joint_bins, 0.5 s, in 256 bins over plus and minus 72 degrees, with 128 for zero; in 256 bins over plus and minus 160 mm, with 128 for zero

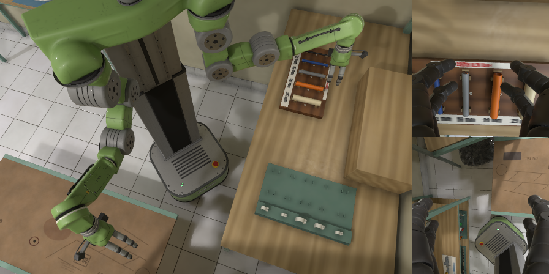R joints 40 -29 79 74 136 140 -130, 420 -420 137, 30 -3 -95, -72 -66 -21, 126, tips 18 -74 147, 18 74 147, -18 74 147, -18 -74 147. L joints 69 4 82 17 43 -118 102, 284 678 107, 11 10 -99, 65 -76 -1, 75, tips 18 48 147, 18 -42 147, -18 -42 147, -18 39 147. Torso joints 728. Base. Camera 654 -120 1094, -38 16 -91, 52 85 -7

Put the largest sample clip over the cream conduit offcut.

128 128 128 128 128 128 128 255 128 128 128 128 128 128 128 128 128 128 128 128 105 111 141 135 121 139 145 73 128 115 128 128 140 128 128 140 128 128 117 128 128 128 128 128
